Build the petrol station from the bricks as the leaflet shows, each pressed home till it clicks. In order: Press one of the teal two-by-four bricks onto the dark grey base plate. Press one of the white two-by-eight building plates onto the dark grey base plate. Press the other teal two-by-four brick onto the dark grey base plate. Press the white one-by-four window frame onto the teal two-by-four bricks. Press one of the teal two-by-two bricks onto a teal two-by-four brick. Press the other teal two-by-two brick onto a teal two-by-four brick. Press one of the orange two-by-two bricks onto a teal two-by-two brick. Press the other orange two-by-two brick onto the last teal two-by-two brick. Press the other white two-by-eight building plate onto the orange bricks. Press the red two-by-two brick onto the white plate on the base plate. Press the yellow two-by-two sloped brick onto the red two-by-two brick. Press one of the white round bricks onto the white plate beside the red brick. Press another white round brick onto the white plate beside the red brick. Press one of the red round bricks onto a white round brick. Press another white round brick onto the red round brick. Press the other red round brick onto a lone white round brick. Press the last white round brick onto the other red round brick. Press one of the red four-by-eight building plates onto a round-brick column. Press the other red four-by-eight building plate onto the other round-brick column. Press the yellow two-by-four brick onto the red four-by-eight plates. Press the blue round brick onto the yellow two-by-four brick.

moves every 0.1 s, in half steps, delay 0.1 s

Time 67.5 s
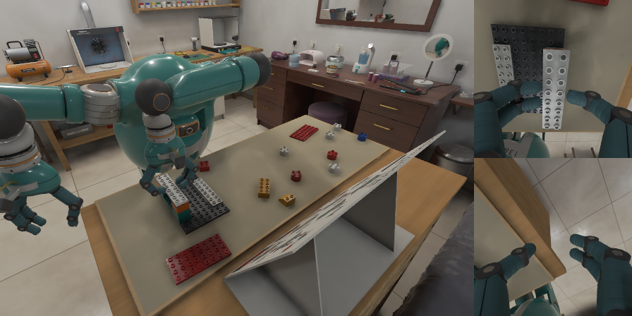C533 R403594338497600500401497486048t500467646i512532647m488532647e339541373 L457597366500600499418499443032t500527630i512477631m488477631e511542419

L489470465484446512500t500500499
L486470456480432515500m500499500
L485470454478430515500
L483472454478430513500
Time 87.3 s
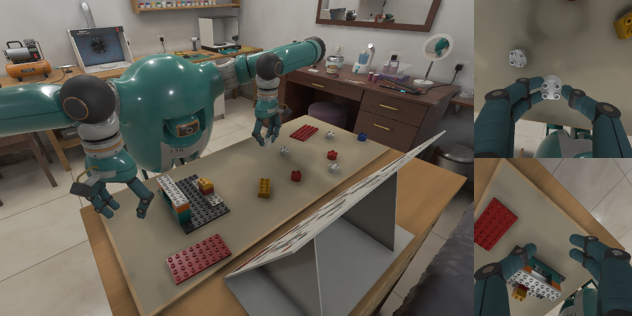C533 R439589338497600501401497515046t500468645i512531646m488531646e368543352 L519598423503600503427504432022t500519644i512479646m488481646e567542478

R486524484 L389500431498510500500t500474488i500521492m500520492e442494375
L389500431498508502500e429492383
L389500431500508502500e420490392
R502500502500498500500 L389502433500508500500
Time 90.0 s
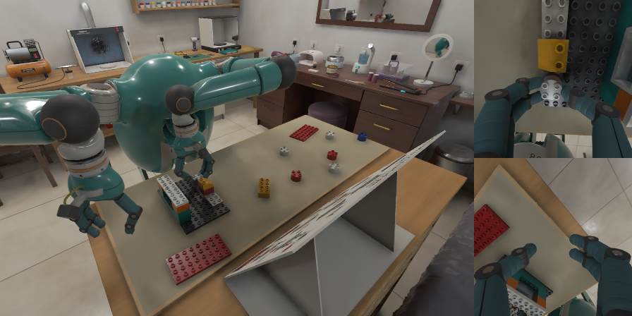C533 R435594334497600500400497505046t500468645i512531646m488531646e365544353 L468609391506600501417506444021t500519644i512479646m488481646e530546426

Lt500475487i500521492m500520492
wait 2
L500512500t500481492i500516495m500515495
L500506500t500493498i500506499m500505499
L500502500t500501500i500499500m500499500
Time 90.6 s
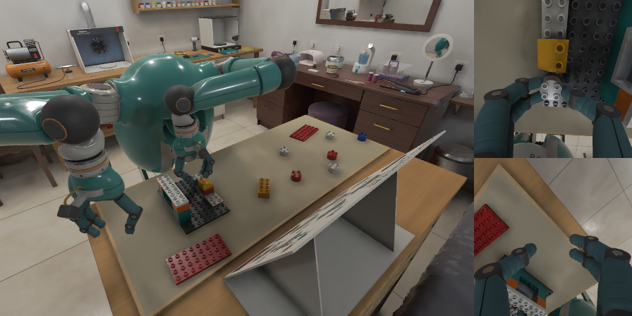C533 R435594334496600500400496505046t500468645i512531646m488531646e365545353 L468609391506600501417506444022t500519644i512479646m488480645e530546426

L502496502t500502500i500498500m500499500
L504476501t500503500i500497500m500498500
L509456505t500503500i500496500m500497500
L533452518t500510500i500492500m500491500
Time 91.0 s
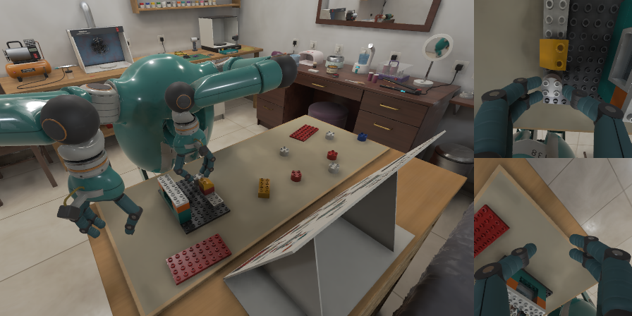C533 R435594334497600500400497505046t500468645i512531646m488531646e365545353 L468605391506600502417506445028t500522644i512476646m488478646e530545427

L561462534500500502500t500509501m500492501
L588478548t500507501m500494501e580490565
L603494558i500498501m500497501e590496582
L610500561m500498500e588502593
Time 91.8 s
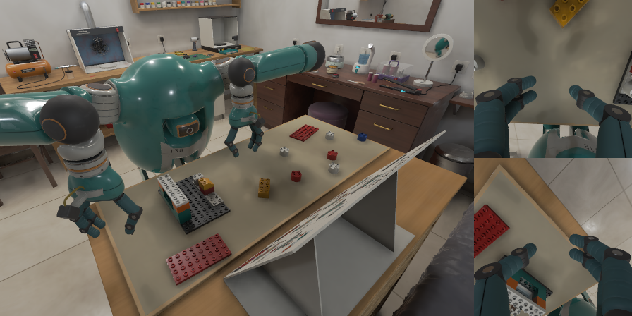C533 R435594334497600500400497505046t500468645i512531646m488531646e365545353 L507598413504600501417504444046t500532645i512468647m488469647e559542458

L609500559e540506624
L607508558500498502500e525508620
L603518556e517512617
L579528543e506508584
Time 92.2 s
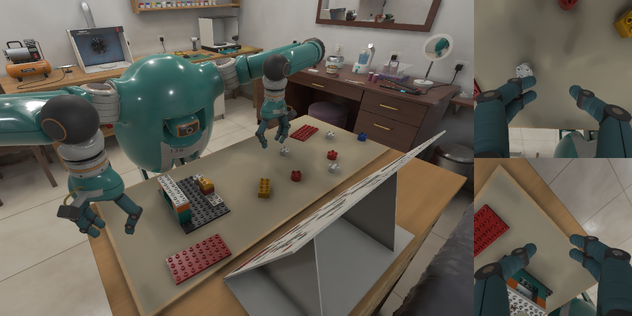C533 R435594334497600500400497505046t500468645i512531646m488531646e365545353 L530600426503600502418503443047t500532645i512468647m488469647e568544485

L550532527e503512550
L524522511e501508518
hold
L500500500
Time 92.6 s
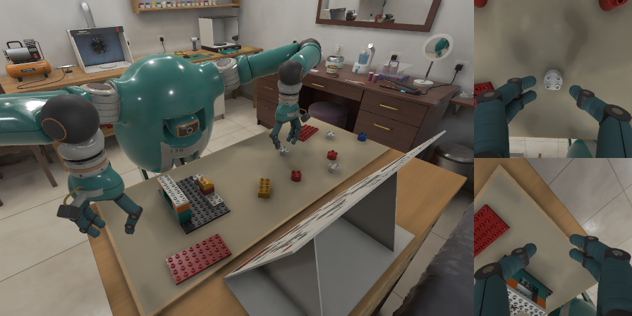C533 R435594334497600500400497505046t500468645i512531646m488531646e365545353 L540605431502600502418503443047t500532645i512468647m488468647e569546498

hold
L500502500t500496500i500505499m500504500
L502512498m500505500
L502524498500502500500t500496500i500505500m500505500
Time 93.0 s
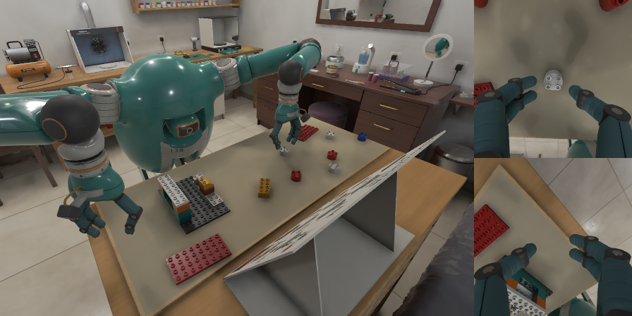C533 R435594334497600500400497505046t500468645i512531646m488531646e365545353 L540605431503600502418503443043t500531645i512470647m488470647e569546498

L502530500t500496500i500504500m500505500
L500528500t500496500i500504500m500505500
L498518500t500496500i500505500m500505500
Lt500496500i500505500m500505500
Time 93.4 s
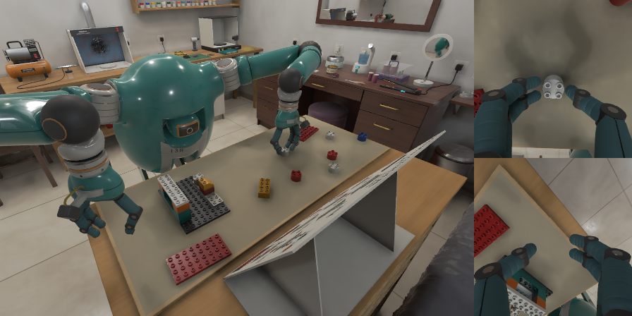C533 R435594334497600500400497505046t500468645i512531646m488531646e365545353 L540611431503600502417503444033t500526645i512475646m488476646e570548498

L500500500t500496500i500504500m500505500
L500496500t500496500i500505500m500505500
L500476498t500501500i500505500m500502500
L495452495t500495499i500504499m500504499
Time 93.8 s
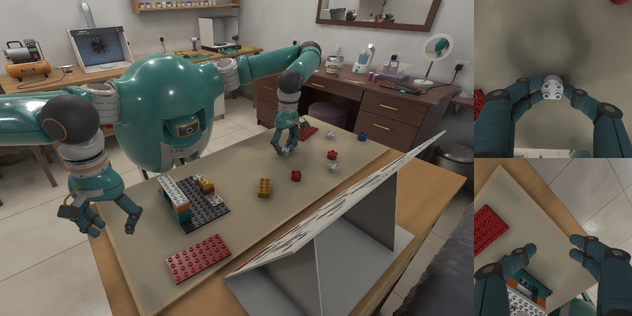C533 R435594334497600500400497505046t500468645i512531646m488531646e365545353 L540611431503600502417503444026t500523646i512480647m488480647e570548498

L481432478t500483494i500511496m500512496
L462426459t500474489i500517493m500518493
L439448438t500480492i500514495m500514495e489480409
L422474420t500480492i500516494m500516494e479482384
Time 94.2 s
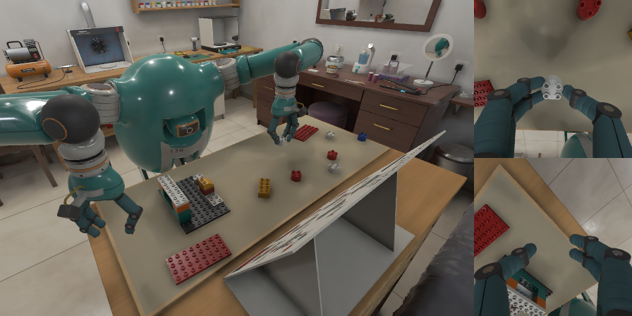C533 R435594334496600500400496505046t500468645i512531646m488531646e365545353 L534596425503600501417503444022t500521645i512481646m488482646e569544492

L413492411t500479492m500517494
L408498408t500479491i500517493
L410502408t500477490i500518493m500518493
L410502408t500476489i500519492m500519492
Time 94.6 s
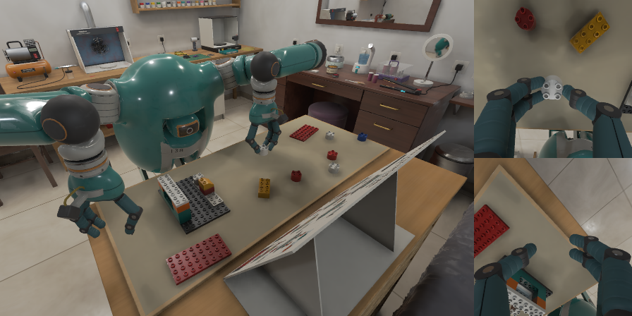C533 R435594334496600500400496505046t500468645i512531646m488531646e365545353 L515595406503600502417504444022t500521645i512481646m488482646e563542465

L408500408t500473487i500521491m500521491e428496393
L408500408i500522491m500522491e419492402
L410500408
L417504415
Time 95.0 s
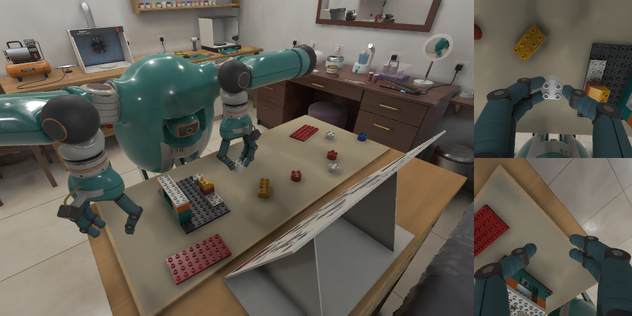C533 R435594334496600500400496505046t500468645i512531646m488531646e365545353 L496595386503600502417504444022t500520645i512481646m488482646e547542441

L434520433
L453538450
L474546471
L488542490
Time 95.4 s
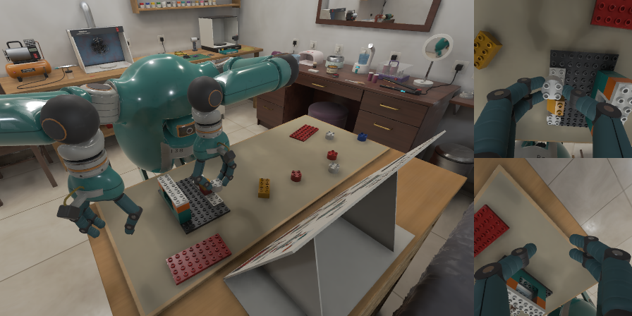C533 R435594334496600500400496505046t500468645i512531646m488531646e365545353 L483600372503600502417504444022t500520645i512481646m488482646e531544428

L498526498
hold
hold
hold
L500504502500502498500
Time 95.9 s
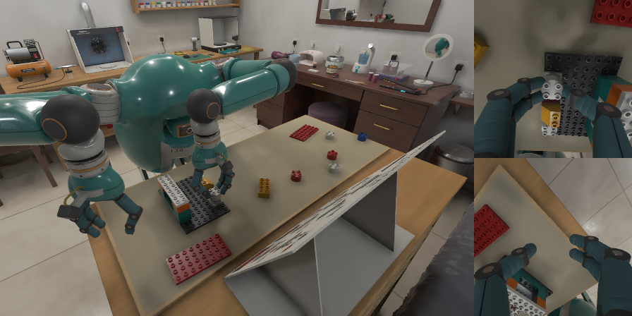C533 R435594334497600500400497505046t500468645i512531646m488531646e365545353 L482605372503600502417503444022t500520645i512481646m488482646e530548426

L500510502
L500512500500502498500
L500512500
L500514500
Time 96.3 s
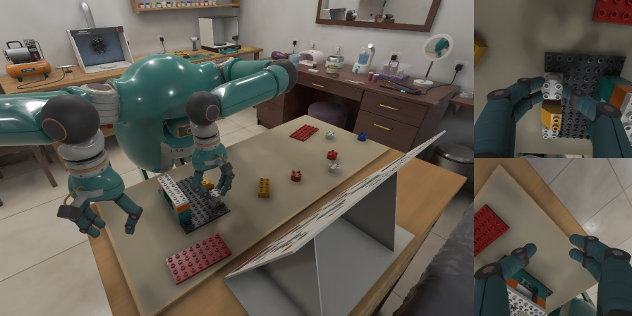C533 R435594334497600500400497505046t500468645i512531646m488531646e365545353 L482606372504600502417504445022t500520645i512481646m488482646e530548426

L500516500
L502522502
L502526502
L502522502
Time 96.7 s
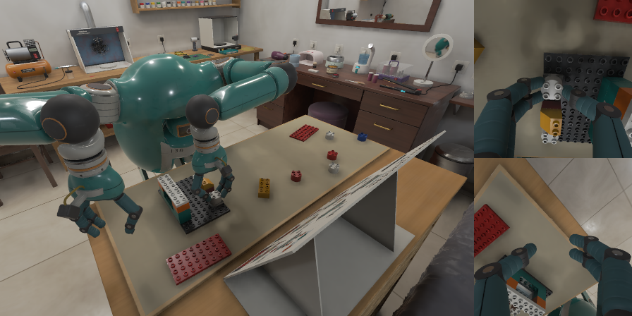C533 R435594334497600500400497505046t500468645i512531646m488531646e365545353 L482608372504600501417504445021t500520644i512481646m488482646e531549426

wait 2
L502514500t500486495i500511497m500511497
L502506500t500501500i500501500m500501500
L500502500t500501500i500499500m500499500
L500496500t500502500i500498500m500498500
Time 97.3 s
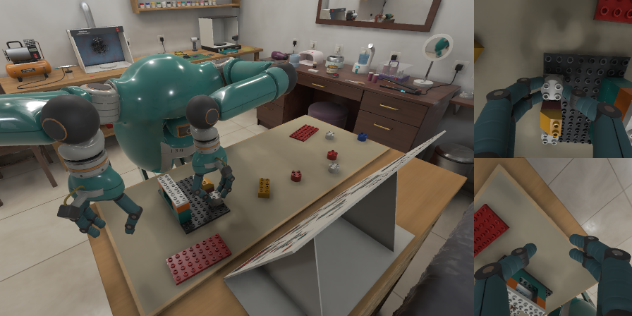C533 R435594334496600500400496505046t500468645i512531646m488531646e365545353 L482608372504600501417504445023t500521645i512480646m488481646e530549426

L500478500t500503500i500497500m500497500
R500500500 L502462502t500508500i500491500m500491500
L513466506t500510500i500490500m500489500
L528482514t500507500
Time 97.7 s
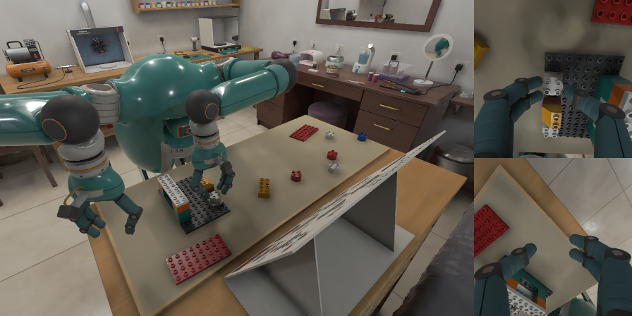C533 R435594334497600500400497505046t500468645i512531646m488531646e365545353 L482604372504600501417504445032t500526645i512476647m488477647e530547426

L555494529500502500500
L579500541500504500500t500501501i500499500
L598500551500506500500e578494566
L607500556500506502500
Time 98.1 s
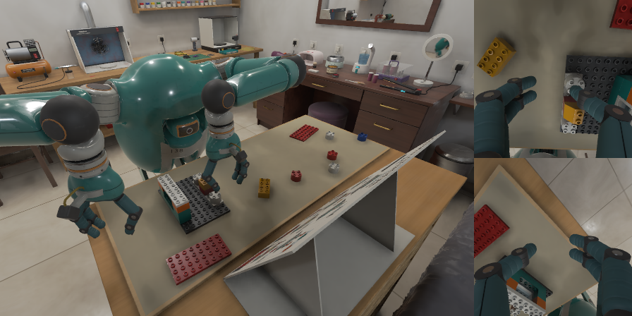C533 R435594334497600500400497505046t500468645i512531646m488531646e365545353 L493602377504600501416504446047t500533645i512469647m488468647e540546433

L611500559502506502500
L611502559502506500500
L611500557
L611500557500504500500
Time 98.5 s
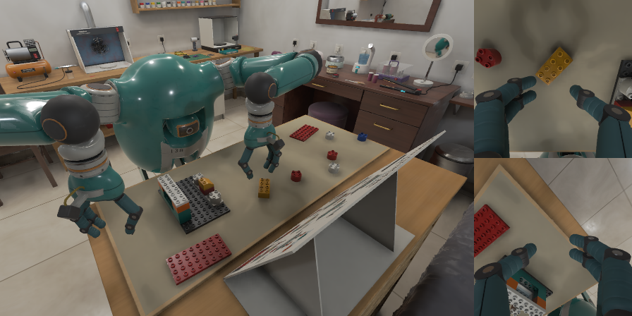C533 R435594334497600500400497505046t500468645i512531646m488531646e365545353 L517602390504600501413504450047t500533646i512469647m488468647e556546451

L611500559502506500500
L611500559502506500500e533498590
L611500557500506500500e525492589
L611500557500506500500
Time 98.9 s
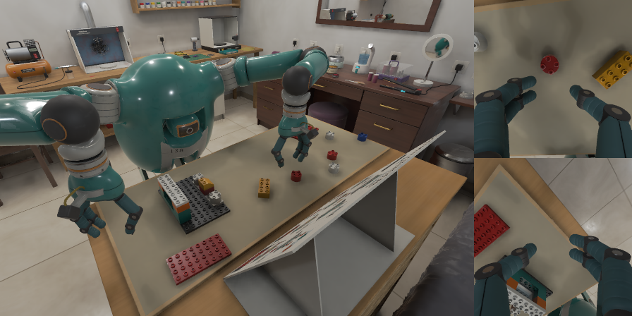C533 R435594334497600500400497505046t500468645i512531646m488531646e365545353 L541602403503600501412504453047t500533646i512469647m488468647e566547472

L611500557
L611500557500504498500
L603502554502506498500
L587502546502506500500
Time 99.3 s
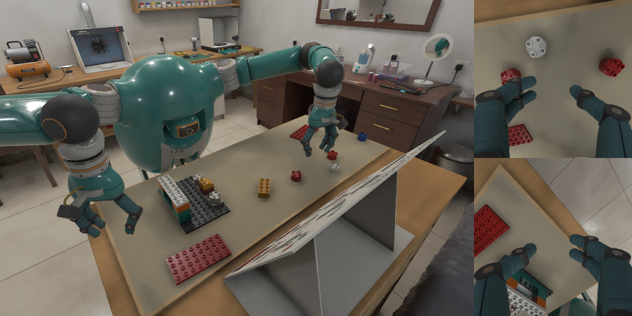C533 R435594334497600500400497505046t500468645i512531646m488531646e365545353 L565602415503600501410503457047t500533646i512469647m488468647e569547489

L565512531
L539520519
L518514510
hold
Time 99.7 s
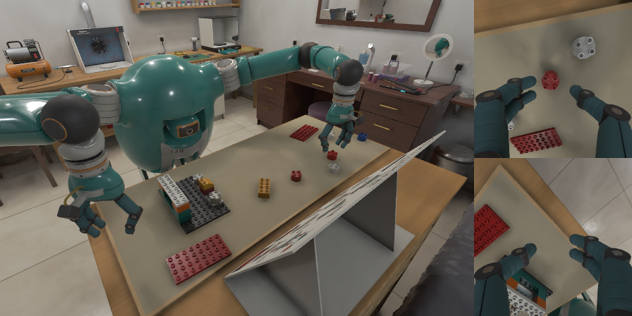C533 R435594334497600500400497505046t500468645i512531646m488531646e365545353 L579604423503600502409503459047t500533646i512469647m488468647e570549496

L500500500
hold
hold
hold
L498514500500502500500t500494500i500505500m500505500
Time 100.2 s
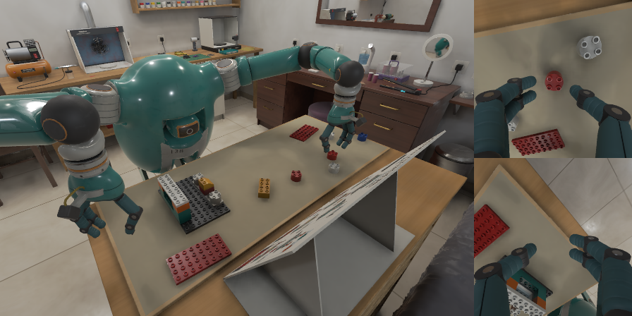C533 R435594334497600500400497505046t500468645i512531646m488531646e365545353 L580605423503600502409503459047t500533646i512469647m488468647e570549497

L498526500
L498532500t500494500i500505500m500505500
L500530500t500494500i500505500m500505500
L500518500t500494500i500505500m500505500e500500500
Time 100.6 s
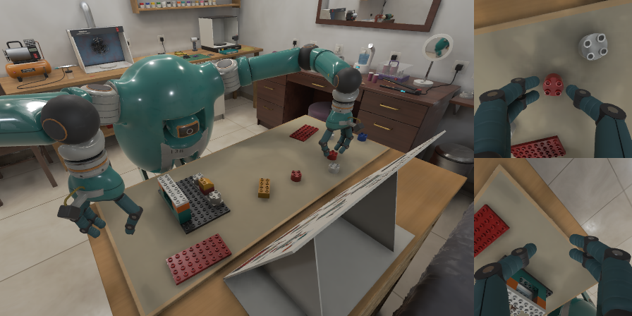C533 R435594334497600500400497505046t500468645i512531646m488531646e365545353 L579610423503600502409503460036t500527646i512474647m488473647e570550497

L500506500t500494500i500505500m500505500e499492504
Lt500494500i500505500m500505500e500498500
L498498500t500497500i500505500m500505500
L498478498t500498499i500501500m500501500
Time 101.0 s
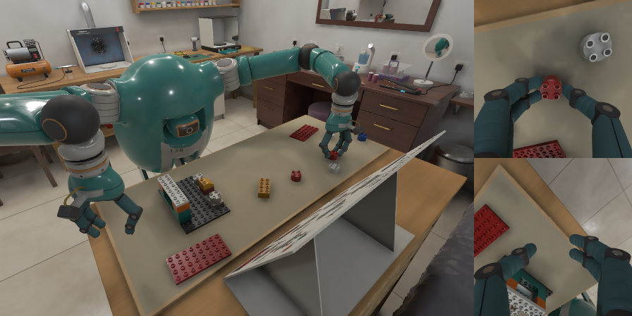C533 R435594334496600500400496505046t500468645i512531646m488531646e365545353 L579611423503600502409503460026t500521646i512478647m488478647e570550497

L491452493t500488495i500509497m500508497
L467436482500498500500t500477490i500516494m500515494
L437434469500496500500t500471485i500523490m500521491
L410456452500496500500t500472486i500522491e495482448
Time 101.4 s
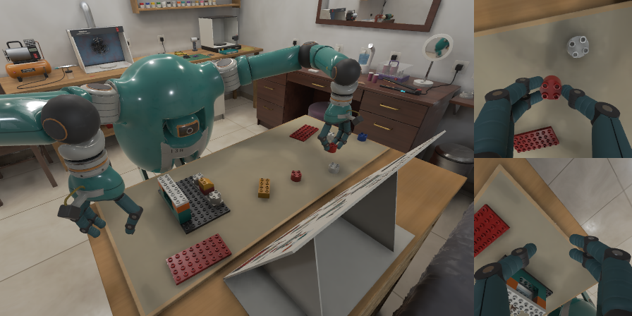C533 R435594334496600500400496505046t500468645i512531646m488531646e365545353 L575601421503600502409503459022t500519645i512479647m488480646e570548495

L393482442500496500500i500523491m500521492e493488436
L387498441500494500500e490492427
L387502441500494502500e485494419
L387498441500494502500
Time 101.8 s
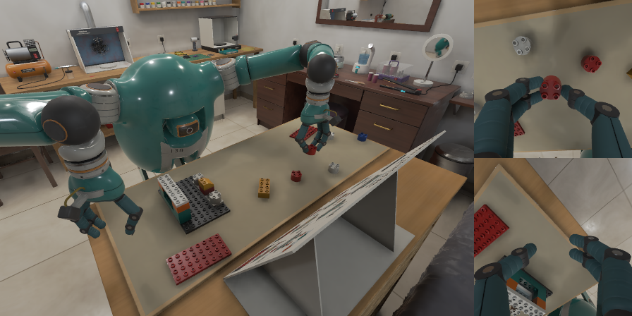C533 R435594334496600500400496505046t500468645i512531646m488531646e365545353 L552597409504600502411504455022t500518645i512479646m488480646e568545482

L387500441500494502500
L386500439500494500500
L388500439500494500500
L389500441500494500500
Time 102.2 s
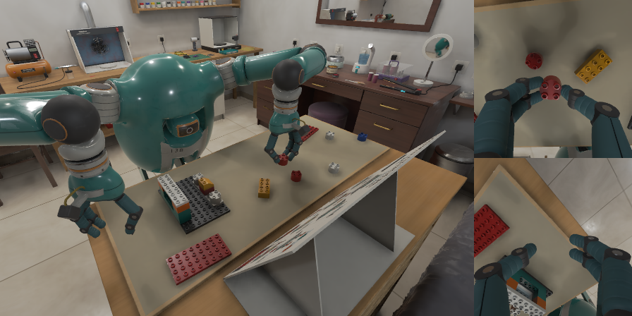C533 R435594334496600500400496505046t500468645i512531646m488531646e365544353 L528597396504600502413504452022t500518645i512479646m488480646e562545463

L387500441498494502500e441492413
L387500441498494502500
L389500441500494500500
L393500442500494500500
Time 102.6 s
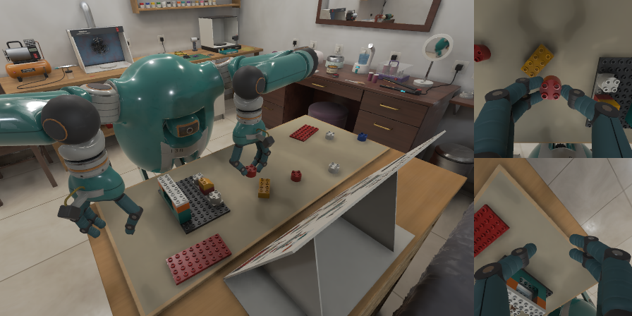C533 R435594334496600500400496505046t500468645i512531646m488531646e365545353 L503597383503600502415504448022t500518645i512479646m488480646e549543443

L397504446498496500500
L421512459498496500500
L450518473
L478514487
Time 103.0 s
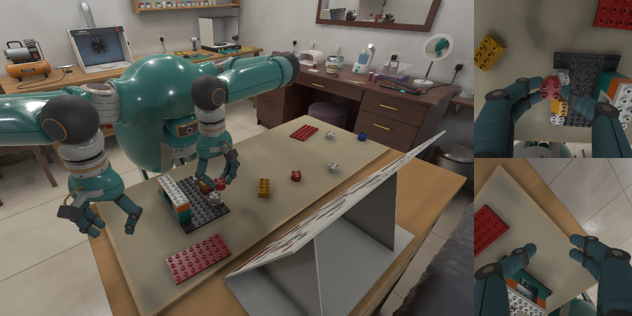C533 R435594334496600500400496505046t500468645i512531646m488531646e365545353 L484599373503600503417504445022t500518645i512479646m488480646e533544428

L493506497
hold
hold
L498506500497500496500
L494510499497502492500
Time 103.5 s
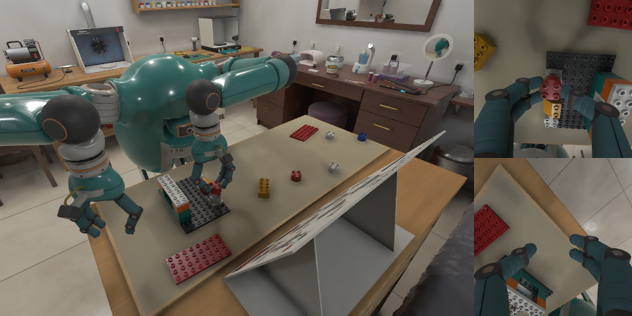C533 R435594334497600500400497505046t500468645i512531646m488531646e365545353 L482600372503600502417504445022t500518645i512479646m488480646e530545427

L494512499
L498512500
L500516502
L502518500
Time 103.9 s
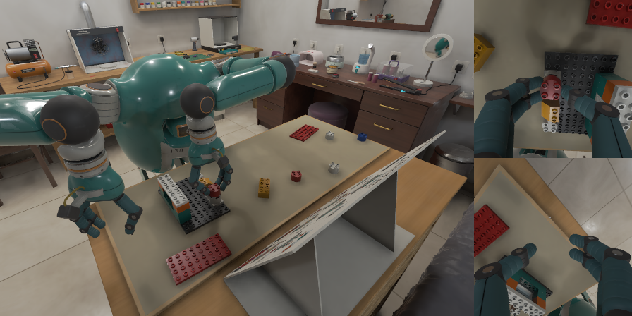C533 R435594334497600500400497505046t500468645i512531646m488531646e365545353 L481602372507600501416506445022t500518645i512479646m488480646e529545426

L502522500
L502526500
L502522502t500474487
hold
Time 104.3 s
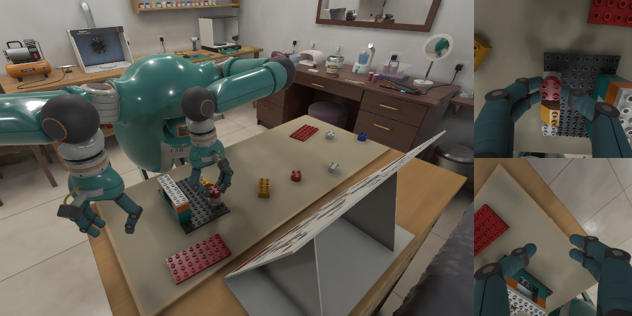C533 R435594334497600500400497505046t500468645i512531646m488531646e365545353 L481604372507600500417506445021t500518644i512479646m488480646e529546426

hold
L502514500t500486495i500512497m500511497
L502506500t500500501i500501500m500501500
L502502500t500501500i500499500m500499500
L502496500t500502500i500498500m500498500
